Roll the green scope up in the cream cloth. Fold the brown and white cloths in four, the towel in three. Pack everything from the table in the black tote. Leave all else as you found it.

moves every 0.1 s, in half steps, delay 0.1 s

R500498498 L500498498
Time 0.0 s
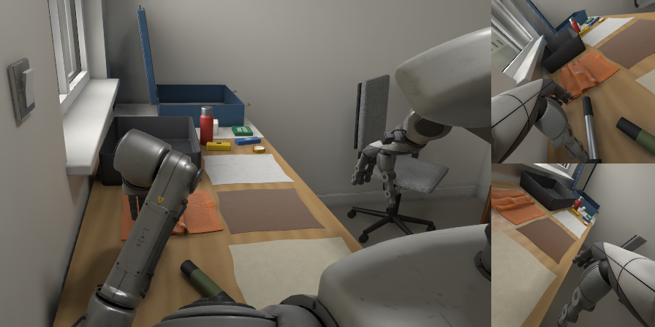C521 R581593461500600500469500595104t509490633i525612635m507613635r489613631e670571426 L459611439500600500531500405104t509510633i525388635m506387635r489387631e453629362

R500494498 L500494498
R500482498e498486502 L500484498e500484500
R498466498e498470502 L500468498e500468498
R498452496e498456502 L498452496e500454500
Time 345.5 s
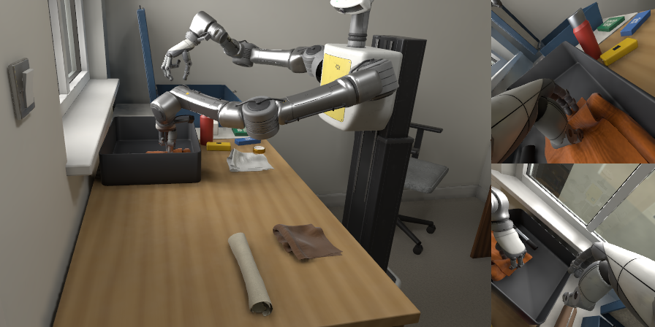C521 R438567659500600500406500466039t514523634i526578635m507578635r489543571e504551739 L439630607499600502520502402037t514478634i525424635m507424635r489457571e520575543

L502502504
L502502504t499505500i500497500m500497500
L502500504i500498500m500498500
L501500506t499504500i500497500m500497500
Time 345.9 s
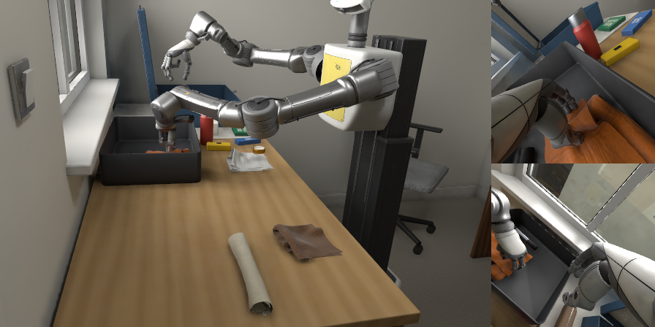C521 R438567659500600500406500466039t514523634i526578635m507578635r489543571e504551739 L439630608500600502520502402046t513482634i525420635m507420635r489457571e519575544

L501500506t499504500
L501500506i500497500m500497500
L502500504t500502500m500497500
L502500504t500502500i500497500m500497500
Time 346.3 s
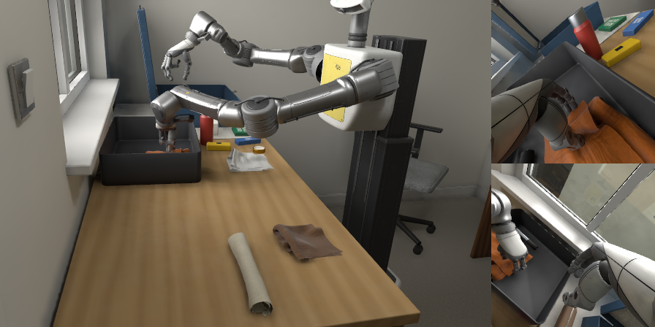C521 R438567659500600500406500466039t514523634i526578635m507578635r489543571e504551739 L438630610500600502520502402054t512487634i526417636m507417635r489457571e519575545

L500500504i500497500m500497500
L499500506t500501500i500496500m500497500
L501500506t500501500
L503500506t500501500i500497500m500497500
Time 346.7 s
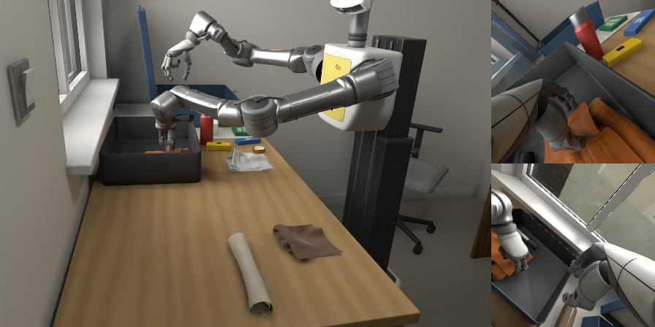C521 R438567659500600500406500466039t514523634i526578635m507578635r489543571e504551739 L438630611500600502520502402060t512490634i526413636m507413635r489457571e519574546

L501498506i500497500m500497500
L501500506i500498500
Lt500498500
L504500500t500497500
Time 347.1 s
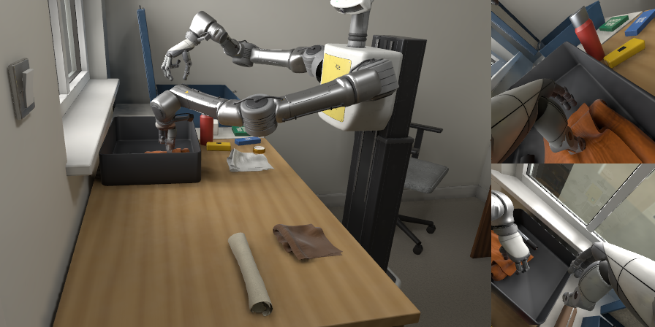C521 R438567659500600500406500466039t514523634i526578635m507578635r489543571e504551739 L438630612500600501520502402066t512492634i526409636m507409635r489457571e518574547

hold
Lt501496500
Lt501495500
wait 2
Lt501496501
L504498500t500497501
L502490500500500500500
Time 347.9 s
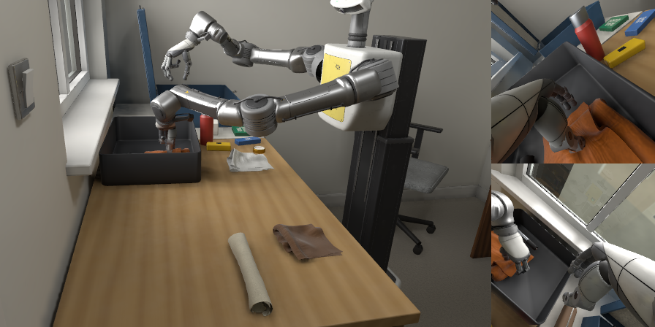C521 R438567659500600500406500466039t514523634i526578635m507578635r489543571e504551739 L438630612499600502520502402064t512489634i526409636m507409635r489457571e518574547

L502478502
L502464502498500500500
L504454500
L504448498500498500500t500501500
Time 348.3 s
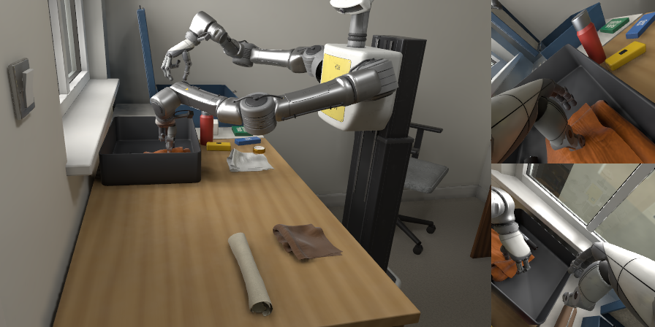C521 R438568659500600500406500466039t514523634i526578635m507578635r489543571e504551739 L438626612500600501520501402062t512487634i526409636m507409635r489457572e518572547

L507446495500496500500t500502499
L507448489500494500500
L510448485500494500500
L512450483500492498500t500501500
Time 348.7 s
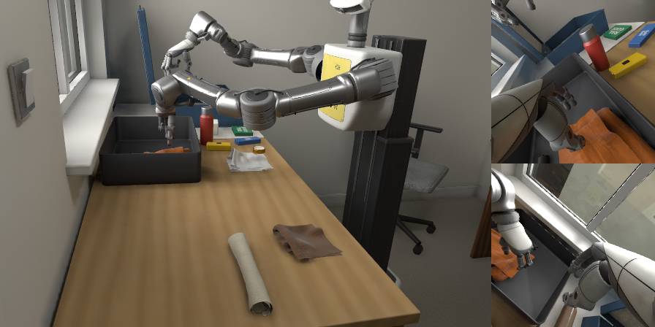C521 R438567659500600500406500466039t514523634i526578635m507578635r489543571e504551739 L438616612500600500523500403063t512489634i526409636m507409635r489457572e518568543

L512450479500490498500
L512458479500490500500
L510464479500492500500e504482476
L508474483500494500500e504484482
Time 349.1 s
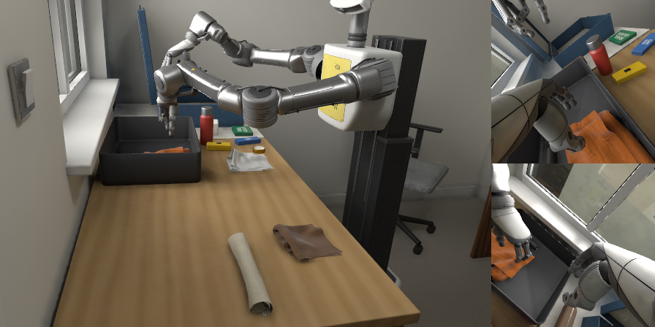C521 R438567659500600500406500466039t514523634i526578635m507578635r489543571e504551739 L440606608500600500529500404064t512490634i526409636m507409635r489457572e519565537

L507480487502496500500
L507490493
L504496496500498500500
hold
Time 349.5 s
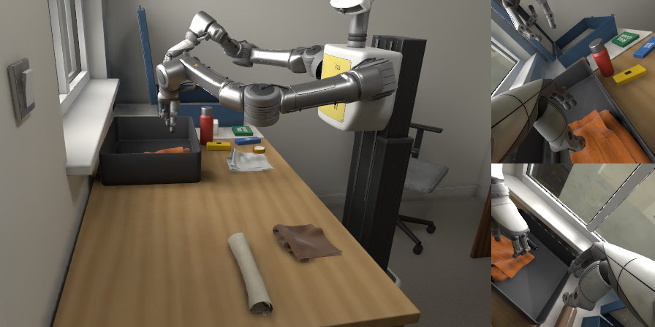C521 R438567659500600500406500466039t514523634i526578635m507578635r489543571e504551739 L441603605500600501532501405064t512490634i526409636m507409635r489457572e520562533

hold
L512490479500496500500
L522482458500490500500
L531474435500484500500
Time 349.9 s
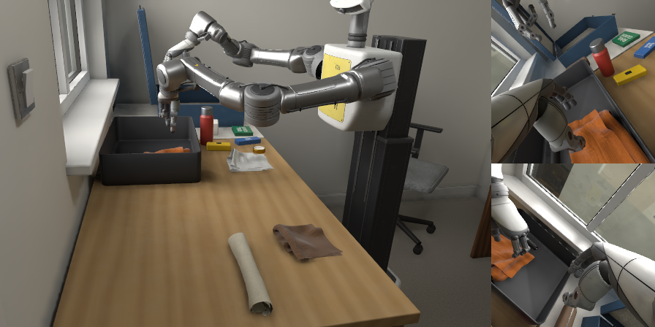C521 R438568659500600500406500466039t514523634i526578635m507578635r489543571e504551739 L441602604500600500533500406064t512490634i526409636m507409635r489457572e520562531

L536470423500480498500
L541470414500478498500
L543476408500476498500
L544484406500474500500
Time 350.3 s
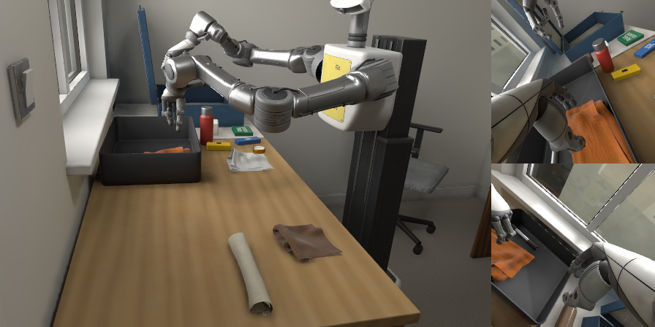C521 R438567659500600500406500466039t514523634i526578635m507578635r489543571e504551739 L449596587500600500548500412064t512490634i526409636m507409635r489457572e531562511

L544492404500474500500i500499500m500499500e560496424
L544498404500476498500
L544498404500476498500
L544500406500476498500
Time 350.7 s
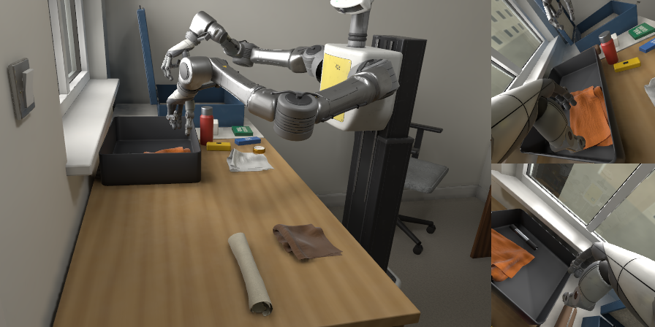C521 R438567659500600500406500466039t514523634i526578635m507578635r489543571e504551739 L457595570500600500561500421065t512490634i526409636m507409635r489457572e541561499

L544500406500474500500
L544502406498474500500
L544502404498476498500
L544502406500476498500
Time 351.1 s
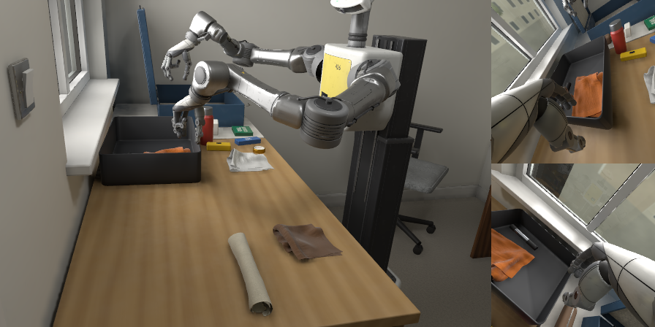C521 R438567659500600500406500466039t514523634i526578635m507578635r489543571e504551739 L467595548500600500576500435065t512490634i526409636m507408635r489457572e561561484

L544500406500474500500t500501500i500499500m500499500
L544502406500474500500
L544502406500476500500e574476467
L542504406500476498500
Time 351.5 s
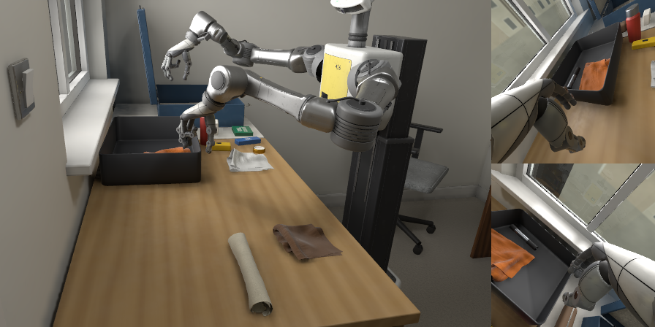C521 R438567659500600500406500466039t514523634i526578635m507578635r489543571e504551739 L475596531500600500586500448066t512490634i526408636m507408635r489457572e574559477

L542502406498476498500
L542504406498476500500
L542502406500476500500
L540504403500476500500
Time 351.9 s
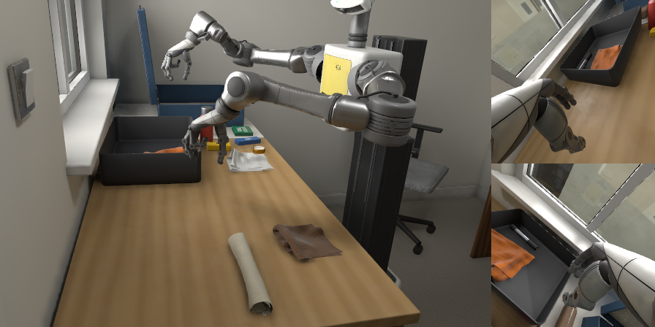C521 R438567659500600500406500466039t514523634i526578635m507578635r489543571e504551739 L483597511500600500593500464066t512490634i526408636m507408635r489457572e589553472

L540504405498476500500t500501500i500499500m500499500
L540508405498476500500
L540508405500476500500
L538510405500476500500
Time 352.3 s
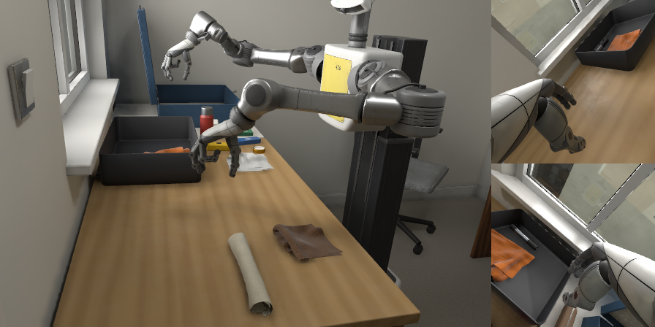C521 R438567659500600500406500466039t514523634i526578635m507578635r489543571e504551739 L491598491500600500598500480067t512491634i526407636m507407635r489457572e603548470

L538512405498478500500
L538514405498478500500
L537516407498478500500
L537520409500478500500
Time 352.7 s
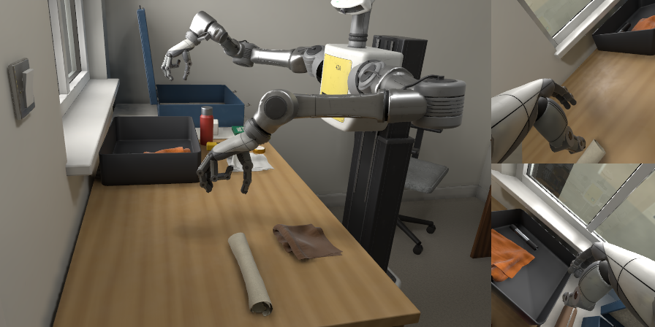C521 R438567659500600500406500466039t514523634i526578635m507578635r489543571e504551739 L499601471500600500600500496068t512491634i526407636m507407635r489457572e612542470

L537522409500478500500t500501500
L535526409498480500500e510496501
L535532411498482500500e506500501
L529536427498486500500
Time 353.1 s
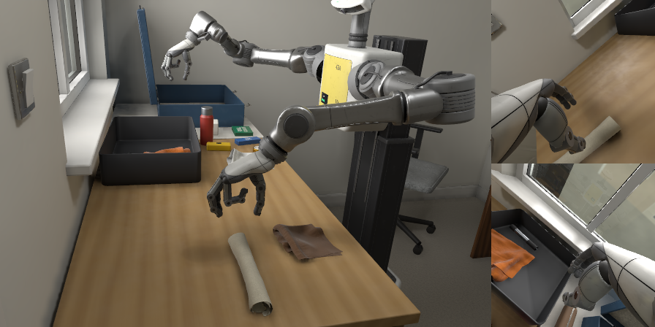C521 R438567659500600500406500466039t514523634i526578635m507578635r489543571e504551739 L506606452500600501599500512068t512491634i526407636m507407635r489457572e617540470

L524540444498488500500
L516534459498492500500
L513526473498494500500
L507512487
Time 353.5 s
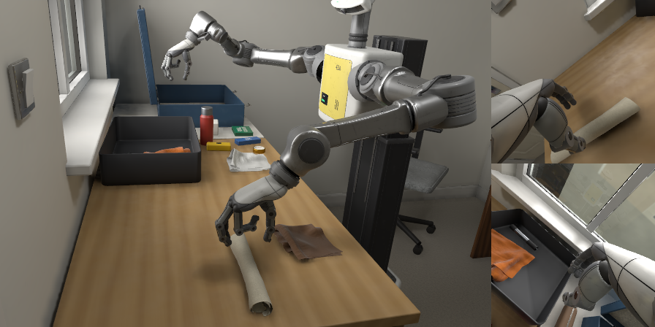C521 R438567659500600500406500466039t514523634i526578635m507578635r489543571e504551739 L511614439500600500598500520068t512492634i526407636m507407635r489457572e617542470

hold
L502496502500500500500
hold
hold
hold
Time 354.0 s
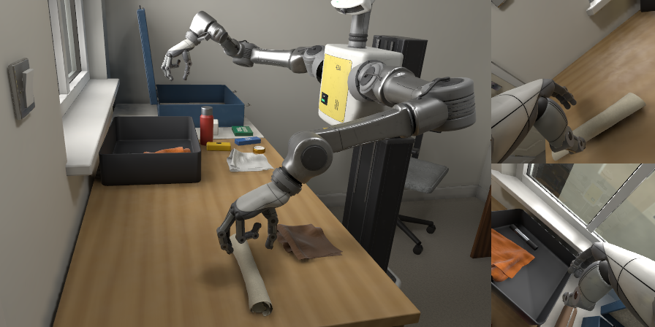C521 R438567659500600501406500466039t514523634i526578635m507578635r489543571e504551739 L512616436500600500598500522068t512492634i526407636m507407635r489457572e617543470

hold
L500496504
L499496506
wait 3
L504504504t500499500
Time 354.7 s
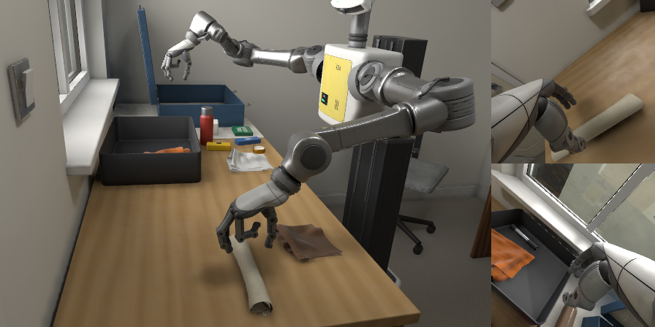C521 R438567659500600500406500466039t514523634i526578635m507578635r489543571e504551739 L511616437500600500598500522068t512492634i526407636m507407635r489457572e617543470

L506514505500500502500
L508522505500500504500i500501500m500501500
L508528505497498506500t500499500
L508532505t500495500i500502500m500502500r500500499
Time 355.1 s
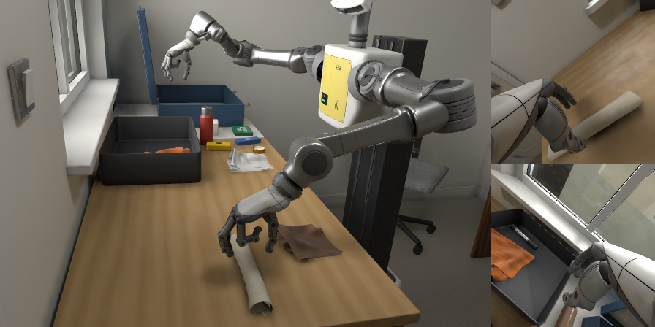C521 R438567659500600500406500466039t514523634i526578635m507578635r489543571e504551739 L512619437499600500598501522067t512491634i526407636m507407635r489457572e618544470

L508534505500500504500t500498500i500501500r499500500
L504532504t500497500i500502500m500502500r499500500
L504532502t500500501r500500501
L502528502t500500501r501500500
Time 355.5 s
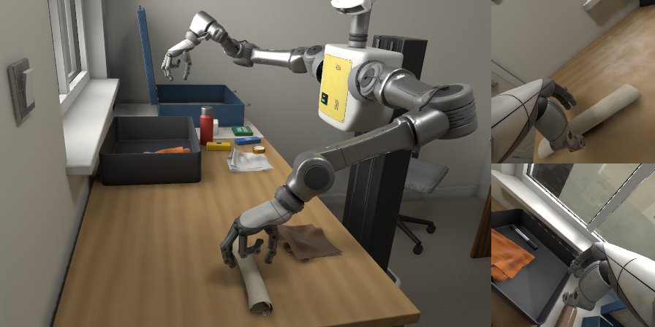C521 R438567659500600500406500466039t514523634i526578635m507578635r489543571e504551739 L513627438496600500597504522062t512488634i526409636m507409635r489457571e619547470

L502524502t500500499
L502518502t500500499
L504512502
L502506502
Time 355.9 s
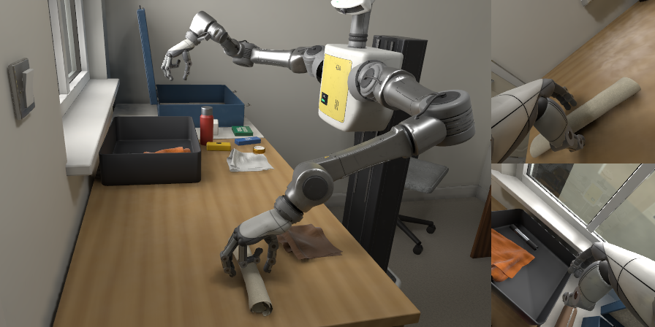C521 R438567659500600500406500466039t514523634i526578635m507578635r489543571e504551739 L513632438496600499597504522062t512488634i526410636m507410635r490457571e618551470

L502500502
hold
hold
Lt501496500i500503500m500503500
Lt501495500i500505500m500505500
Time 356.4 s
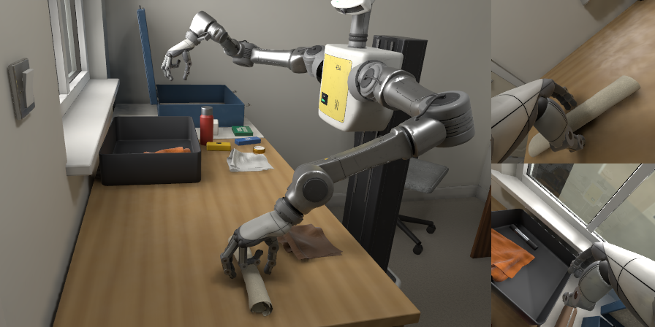C521 R438567659500600500406500466039t514523634i526578635m507578635r489543571e504551739 L513633438496600499597504522062t512488634i526410636m507410635r490457571e618551470

Lt501495501i500505500m500505500
Lt501496501i500505500m500505500
Lt501496500i500505500m500505500
Lt501496500i500505500m500505500
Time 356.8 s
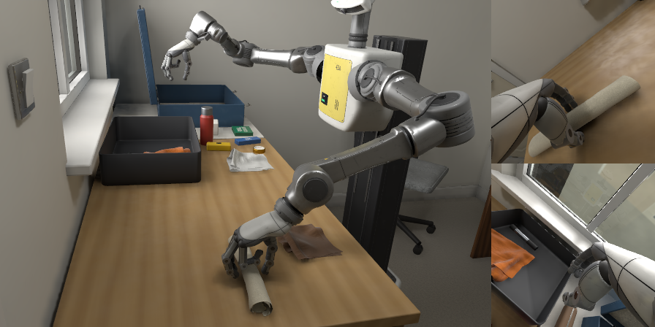C521 R438567659500600501406500466039t514523634i526578635m507578635r489543571e504551739 L513633438496600499597504522049t513482634i526417636m507416635r490457571e618551470

Lt501496500i500505500m500505500
Lt501496500i500505500m500505500
Lt501496500i500505500m500505500
Lt501496500i500505500m500505500
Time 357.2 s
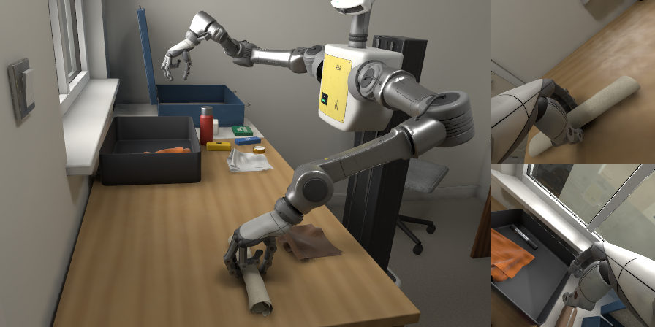C521 R438567659500600500406500466039t514523634i526578635m507578635r489543571e504551739 L513633438496600499597504522037t514477634i526423636m507423635r490457571e618551470

Lt501496500i500506500m500505500
Lt501496500i500506500m500505500
Lt501495500i500506500m500505500
Lt501494500i500507500m500506500
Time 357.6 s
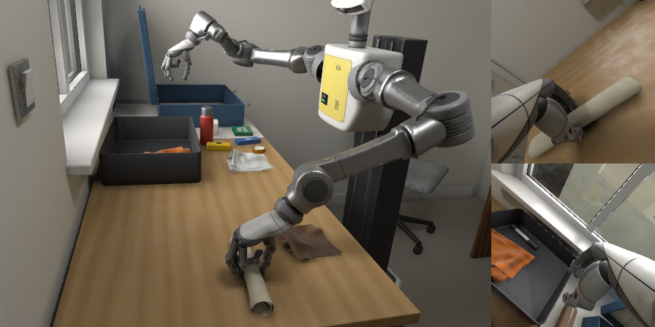C521 R438567659500600500406500466039t514523634i526578635m507578635r489543571e504551739 L513633438496600499597504522031t514475635i526428636m507428636r490457571e618551470

Lt500498499i500508499m500506499
Li499505499m500507499
Lt502484497i498509497m499507497r500500499
Lt503472494i498512496m499510496r500500497
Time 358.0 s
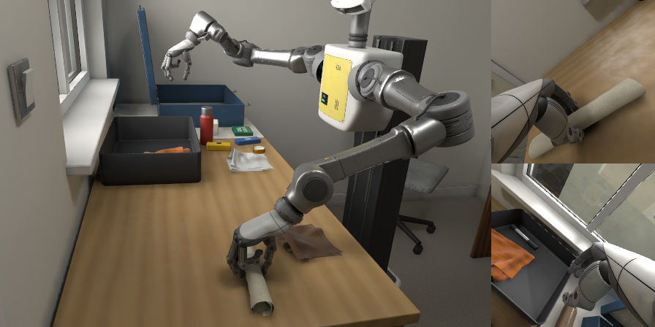C521 R438567659500600500406500466039t514523634i526578635m507578635r489543571e504551739 L513632438496600499597504522030t514478635i526432636m507431636r490457571e618551470

Lt504463489i497517494m499514493
Lt504464489r500500497
Lt504464489r500500497
Lt504465489r500500497
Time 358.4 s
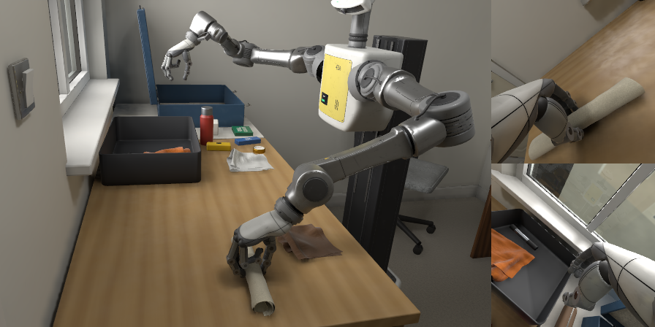C521 R438567659500600500406500466039t514523634i526578635m507578635r489543571e504551739 L513632438496600499597504522029t514477635i525432636m507431635r490457568e618551470

Lt504464489i498517494r500500497
Lt504464489r500500497
Lt504464489r500499497
Lt504464489
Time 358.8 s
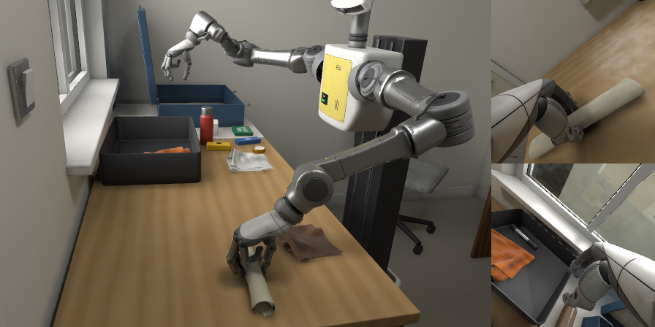C521 R438567659500600500406500466039t514523634i526578635m507578635r489543571e504551739 L513632438496600499597504522029t514477635i526432636m507431635r490456564e618551470

Lt504464489r499499498
L502494502t504464489r499499498
L502484502t504464489r500499499
L502472502t504464489r500498499
L500460504498500500500t504464489
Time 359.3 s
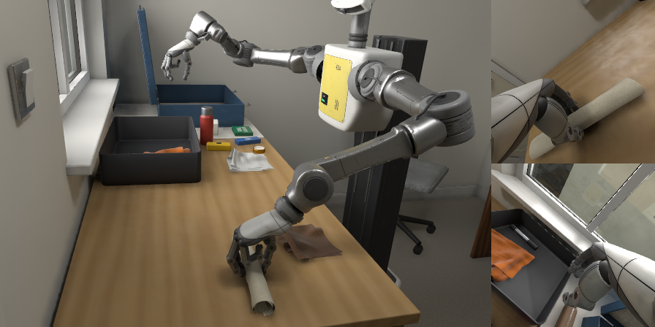C521 R438567659500600501406500466039t514523634i526578635m507578635r489543571e504551739 L513632438496600500597504522029t514477635i526432636m507431635r489455561e618551470

L500454504t504464489
L499450506t504464489
L499452510t504464489
L497452514t504464489
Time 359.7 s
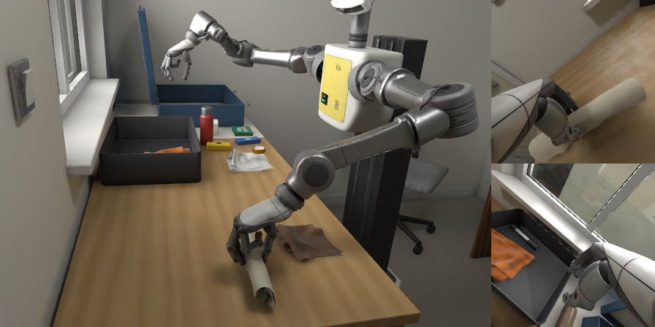C521 R438567659500600501406500466039t514523634i526578635m507578635r489543571e504551739 L513624438497600499597504522029t514476635i526432636m507431635r489453560e619546470

L492456519t504464489
L488458523t504464489
L487464525t504464489
L487470525t504464489
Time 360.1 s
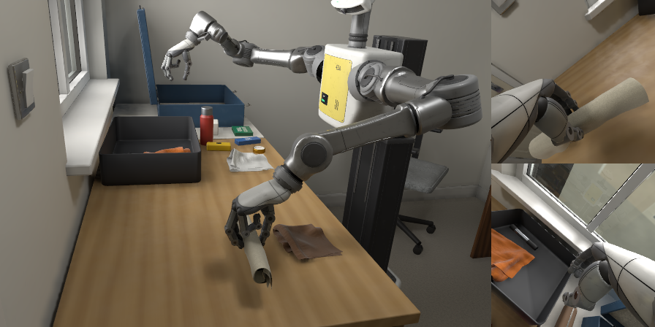C521 R438567659500600501406500466039t514523634i526578635m507578635r489543571e504551739 L511615441497600499597504522029t514476635i526432636m507431635r489453560e620542470

L492476521t504464489
L494482518t504464489
L497488512t504464489
L499492506t504464489
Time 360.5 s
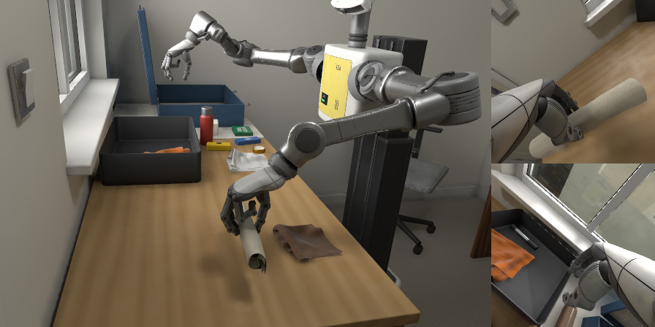C521 R438567659500600501406500466039t514523634i526578635m507578635r489543571e504551739 L509611446497600499597504522029t514476635i526432636m507431635r489453560e619540470

Lt504464489
Lt504464489
Lt504464489
Lt504464489
Lt504464489
Lt504464489
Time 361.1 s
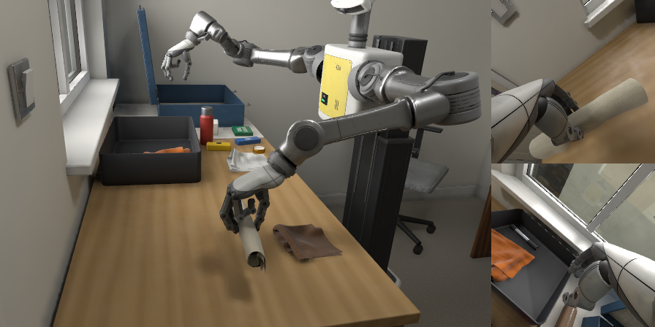C521 R438567659500600501406500466039t514523634i526578635m507578635r489543571e504551739 L508610446497600499597504522029t514476635i526432636m507431635r489453560e619540470

Lt504464489
L500494504t504464489
L492488515t504464489
L483478528t504464489
L476468542t504464489
L469462551500498500500t504464489
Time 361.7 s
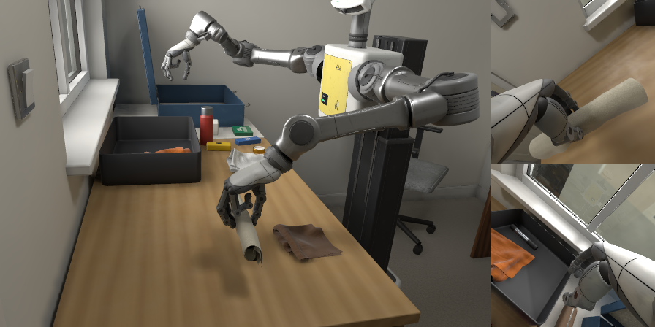C521 R438567659500600501406500466039t514523634i526578635m507578635r489543571e504551739 L506608449497600499597504522029t514476635i526432636m507431635r489453560e619540470

L464460557t504464489
L462460560t504464489
L462462562t504464489
L460466562502500500500t504464489
